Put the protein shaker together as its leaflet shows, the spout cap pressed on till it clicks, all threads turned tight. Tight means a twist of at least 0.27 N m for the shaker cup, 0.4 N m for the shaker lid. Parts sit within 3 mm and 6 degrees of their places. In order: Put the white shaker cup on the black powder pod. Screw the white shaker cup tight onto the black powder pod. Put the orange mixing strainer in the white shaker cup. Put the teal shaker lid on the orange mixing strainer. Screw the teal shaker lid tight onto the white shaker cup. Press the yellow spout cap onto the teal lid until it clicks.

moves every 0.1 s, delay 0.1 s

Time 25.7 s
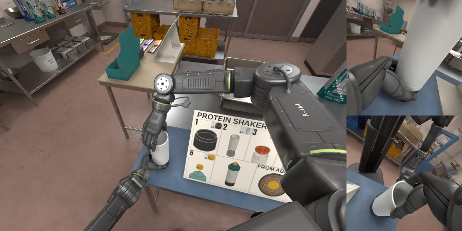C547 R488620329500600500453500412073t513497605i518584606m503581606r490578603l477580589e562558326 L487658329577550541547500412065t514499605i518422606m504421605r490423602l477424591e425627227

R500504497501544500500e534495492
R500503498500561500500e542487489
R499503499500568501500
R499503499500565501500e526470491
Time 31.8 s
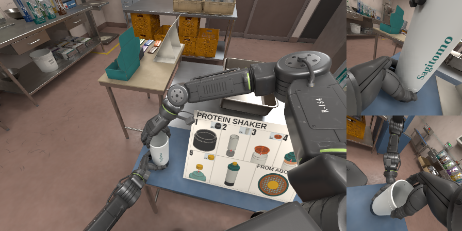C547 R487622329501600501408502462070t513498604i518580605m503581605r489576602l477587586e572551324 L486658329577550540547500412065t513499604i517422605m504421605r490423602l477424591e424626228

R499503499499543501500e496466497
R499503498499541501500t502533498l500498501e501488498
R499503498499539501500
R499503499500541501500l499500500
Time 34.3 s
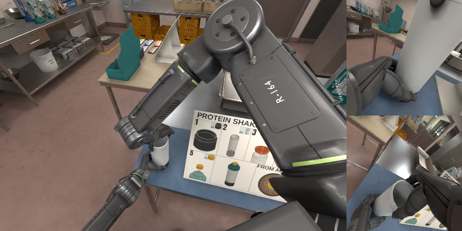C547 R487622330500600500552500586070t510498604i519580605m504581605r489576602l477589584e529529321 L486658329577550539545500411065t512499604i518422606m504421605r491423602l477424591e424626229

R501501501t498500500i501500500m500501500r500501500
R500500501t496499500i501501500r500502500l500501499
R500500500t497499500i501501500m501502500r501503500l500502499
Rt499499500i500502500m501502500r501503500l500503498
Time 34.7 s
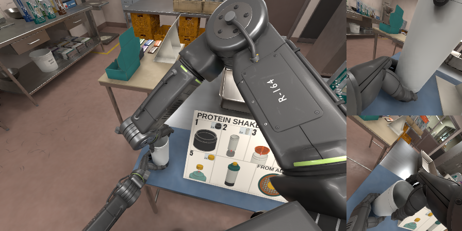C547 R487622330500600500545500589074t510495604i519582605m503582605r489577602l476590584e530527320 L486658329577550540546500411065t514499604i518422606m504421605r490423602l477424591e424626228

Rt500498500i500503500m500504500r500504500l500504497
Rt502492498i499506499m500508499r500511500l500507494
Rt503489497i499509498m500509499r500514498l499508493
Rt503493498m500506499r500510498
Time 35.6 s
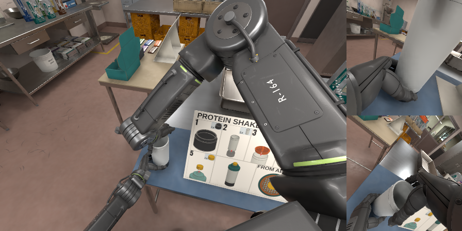C547 R487622330500600500545500589080t512486601i518593603m504593604r489593600l476598577e530527320 L487658329577550541547500412065t514499604i518422606m504421605r490423602l477424591e425627227

Rl500496503
Rl500496503
Rl500496503
R500497499500498500500
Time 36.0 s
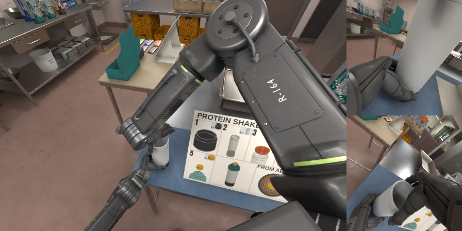C547 R487622330500600500545500589080t512486601i518593603m504593604r489593600l476592582e530527320 L487658329577550541547500412065t514499604i518422606m504421605r490423602l477424591e425627227

R500486499500491500500
R501473500500486500500t500502501i499494502m499496501r500498501l500497502
R503464502500488500500t500507503i499488502m499491501r500492502l500494504
R506459506t500511503i500487502m500488501r500490502l500491505e524471491
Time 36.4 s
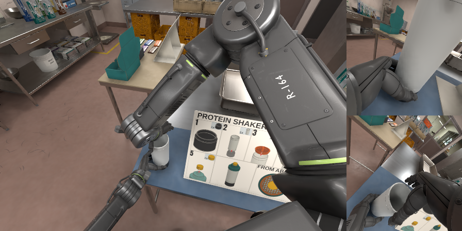C547 R487617330500600500536500593080t512487602i518589604m503591604r489592601l476590584e532524319 L487658329577550541547500412065t514499604i518422606m504421605r490423602l477424591e425627227

R514456515t500510502i500491501m500489501r500490501e529466487
R523454524t500508500i500490500m500488500r500488500l501494503e538467485
R534457533t500503500i500488500m500488500r500488500l500498501e549473487
R543462537t500504500i500489500m500488500r500488500l500496502e556483488
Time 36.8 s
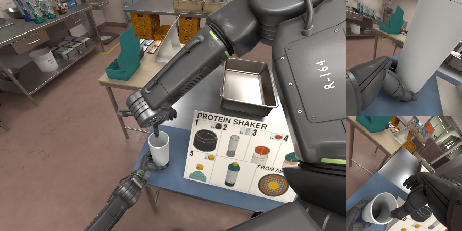C547 R492603336500600500533500594064t513499604i518575605m503576605r489577602l477581589e542514315 L487658329577550541547500412065t514499604i517422606m504421605r490423602l477424591e425627227

R550470539t500509500i500488500m500488500r500488500l500492502e559491490
R555476539t500513500i500495500m500489500r500488500l500488502e559497489 Lt498463495i500519500r500506501
R558481537501501500500t500512500i500495500m500495500r500495500l500489501e560504489
R560486534t500512500i500496500m500496500r500495500l500489500e562513489
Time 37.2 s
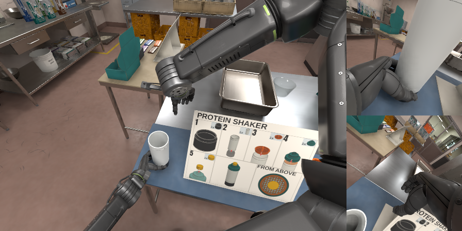C547 R508593348500600499533501594041t513509604i518563605m503561605r489563602l477570592e561509311 L486658329577550541547500412065t514499604i518422606m504421605r490423602l477424591e425627227

R563489531t500503500m500499500e566525489
R565492528t501513498i500491498m500495499e565529486 Lr500505500
R567495525t500502500i500499500m500499500e564538484
R568497521500501499500t500506500i500498500m500498500e561542480
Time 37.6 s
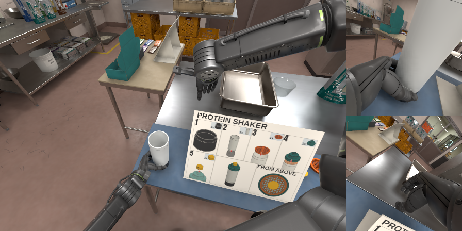C547 R529589359499600500534500594024t513520604i518556605m503558605r489560602l477562592e583515307 L486658329577550541547500412065t514499605i518422606m504421605r490423603l477424591e425627227

R569499517t499499501i500504501m500502501e558547476
R570500513e553549472
R570502509e549552468
R571503506t500499500e543554465
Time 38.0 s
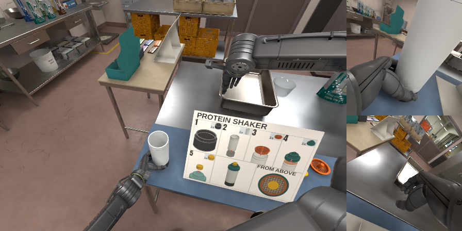C547 R552589365499600500534501594026t512520605i518559605m503559606r489559602l477561592e603530299 L486658329577550541547500412065t514499605i518422606m504421605r490423602l477424591e425627227

R571506502e537554463
R571507498
R572508494
R571509491501502499500
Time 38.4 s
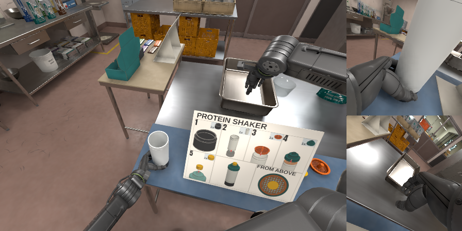C547 R575591366499600500534501594027t512520605i518559605m503559606r489559602l477561592e616547287 L486658329577550541547500412065t514499605i518422606m504421605r490423602l477424591e424627227

R569510487e517531459
R568512484
R568513481
R567515478
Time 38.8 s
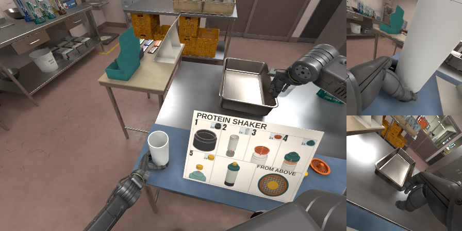C547 R598594362500600500535500594027t512519605i518559605m503559606r489559602l477561592e622559273 L486658329577550541547500412065t514499605i518422606m504421605r490423602l477424591e424626227

R565517476
R563519473e502523463
R561521471e500522464
R559523469500501500500e498522466
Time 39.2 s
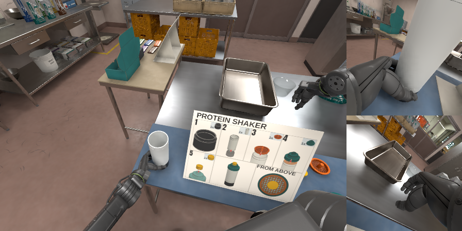C547 R620600354500600500535500594027t512519605i518559605m503559606r489559602l477561592e624566259 L486658329577550541547500412065t514499605i518422606m504421605r490423602l477424591e424627228

R557526467
R555529465
R552532464
R549536464500501499500e495513474
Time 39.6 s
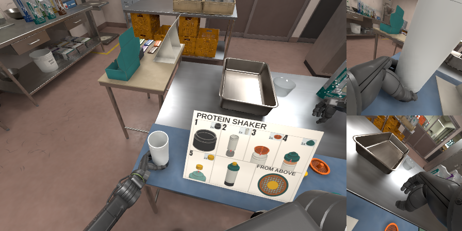C547 R639609343499600500536500593027t512519605i518559605m503559606r489559602l477561592e623573248 L486658329577550541547500412065t514499605i518422606m504421605r490423602l477424591e424627228

R546540464e494515478
R542545465e493516481
R537550467e493516486
R531554470500501499500e493517491
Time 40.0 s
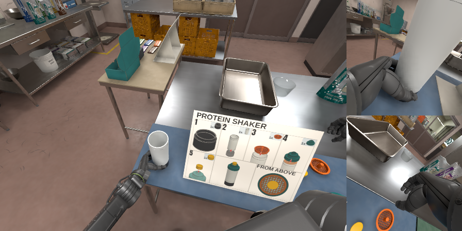C547 R654623332500600500536500593027t512519605i518559605m503559606r489559602l477561592e621577240 L486658329577550541547500412065t514499605i518422606m504421605r490423602l477424591e424626228

R523557476e493518497
R516556482e492521502
R510550488e491523506
R504539493500501500500e492520507
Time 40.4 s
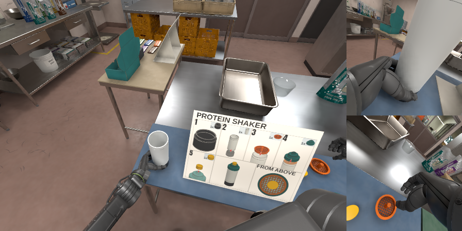C547 R662642324500600500537500593027t512519605i518559605m503559606r489559602l477561592e618583238 L486658329577550541547500412065t514499605i518422606m504421605r490423602l477424591e424627228

R501524497e495513506
hold
hold
hold
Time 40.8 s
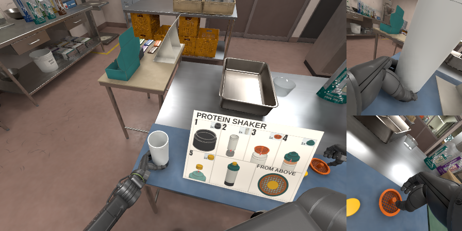C547 R663650323500600500538500593027t512519605i518559605m503559606r489559602l477561592e616588240 L486658329577550541547500412065t514499605i518422606m504421605r490423602l477424591e424626228

hold
Lt497464495m501511500
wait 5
R498499499
hold
hold
hold
R499500500
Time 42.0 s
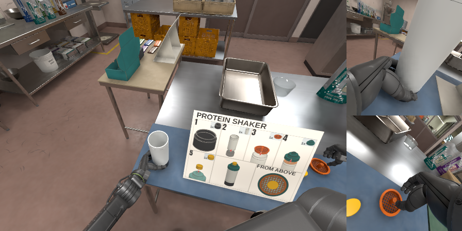C547 R662650323500600500538500593027t512519605i518559605m503559606r489559602l477561592e616588240 L486658329577550541547500412065t513499605i518422606m504420605r490423602l477424591e424626228

R499507499
R499515498
R499521498
R498523499
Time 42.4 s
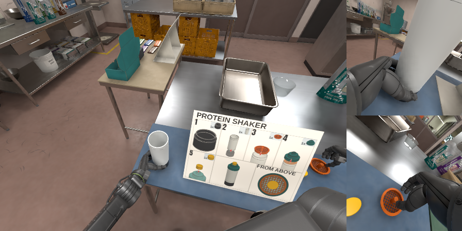C547 R662653323500600500538500593027t512519605i518559605m503559606r489559602l477561592e616589240 L486658329577550541547500412065t513499605i518422606m504420605r490423602l477424591e424626228

R499519500
R499515499
R499509499
hold
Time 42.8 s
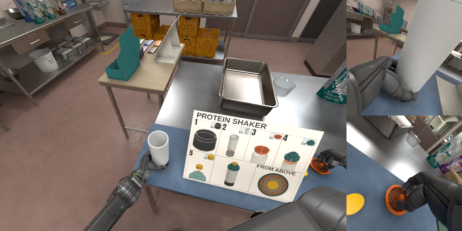C547 R662659323500600500538500593027t512519605i518559605m503559606r489559602l477561592e615592242 L486658329577550541547500412065t513499605i518422606m504420605r490423602l477424591e424626228

hold
Rt500503500i500497500m500496500r500497500l500497500
Rt500505500i500495500m500494500r500495500l500495500
Rt500505500i500494500r500495500l500495500
